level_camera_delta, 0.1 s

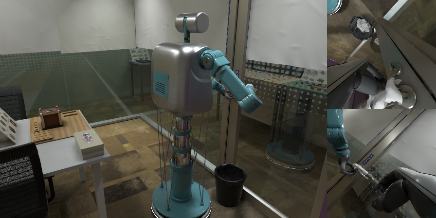R 590 475 1583, 28 77 58, 34 -64 69, 30, tips 15 24 124, 24 69 126, 7 70 125. L 579 544 1887, 91 -4 42, -14 -96 22, 0, tips 14 -45 124, 22 -52 126, 4 -52 126. Base. Camera 1517, -1 34 94, 100 2 0

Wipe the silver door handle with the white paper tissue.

R500500500500500500501t500500500 L509499487500500500500t503488495i499510496m500506497 B500500500
